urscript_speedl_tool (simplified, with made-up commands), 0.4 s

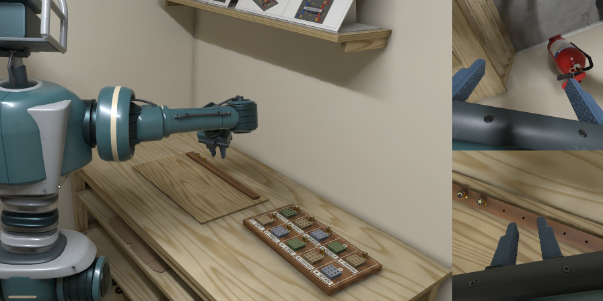R 11 710 1558, 17 88 44, 94 -1 -35, 27. L -622 316 1311, 0 100 0, -100 0 -7, 110. Base. Camera 1688, 2 41 91, 100 -5 0

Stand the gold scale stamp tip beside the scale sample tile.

right: speedl(in_tool([0.108, -0.179, 0.091, -0.03, 0.05, 0.06]), a=5)
right: rq_move(193)
left: speedl(in_tool([0.000, 0.000, 0.000, 0.00, 0.00, 0.00]), a=5)
left: rq_move(0)
set_base([0.000, 0.000, 0.000])
